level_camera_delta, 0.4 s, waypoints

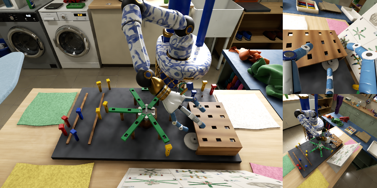R 201 499 376, 76 50 -42, -57 18 -80, 99, tips 0 -58 147, 50 29 147, -50 28 147. Base. Camera 614, -1 69 73, 100 1 0

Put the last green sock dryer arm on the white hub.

R500500497482458525499i500500500m500500500 B500500500
